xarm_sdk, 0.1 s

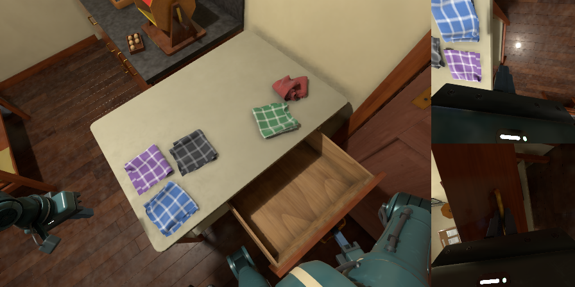R 46 -474 712, 82 -33 -47, -50 -3 -86, 10. L 490 124 956, 0 -17 -99, 10 98 -17, 0. Base. Camera 209 -175 1505, 41 -17 -90, -56 -83 -9
right.set_servo_cartesian([46.3, -474.0, 712.1, -118.4, -11.1, -105.7])
right.set_gripper_position(75)
left.set_servo_cartesian([490.4, 123.8, 956.4, -170.4, 0.8, 174.4])
left.set_gripper_position(0)
base.move(0.0, 0.0, 0.0)

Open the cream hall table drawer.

right.set_servo_cartesian([36.6, -473.0, 712.2, -119.0, -11.2, -105.7])
right.set_gripper_position(0)
left.set_servo_cartesian([490.0, 123.9, 956.4, -170.4, 0.8, 174.4])
base.move(0.0, -0.3, 0.0)
